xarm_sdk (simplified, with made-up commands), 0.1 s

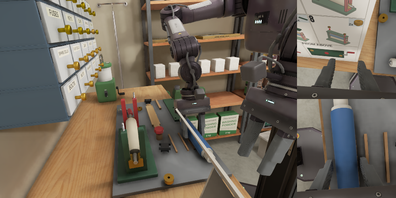R 387 43 38, 0 26 -97, 100 -1 0, 48. L 381 289 145, 33 6 -94, 1 -100 -7, 39. Base. Camera 596 495 371, -12 -92 -38, -99 16 -7
right.set_servo_cartesian([387.4, 43.3, 37.5, -179.8, -14.8, 89.6])
right.set_gripper_position(373)
left.set_servo_cartesian([381.1, 289.3, 144.9, -176.0, -19.4, -0.9])
left.set_gripper_position(305)
base.move(0.0, 0.0, 0.0)

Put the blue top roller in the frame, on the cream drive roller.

right.set_servo_cartesian([387.6, 43.2, 37.8, -180.0, -14.8, 89.6])
right.set_gripper_position(64)
left.set_servo_cartesian([381.3, 289.4, 144.8, -176.0, -19.4, -0.9])
base.move(0.0, -0.1, 0.0)
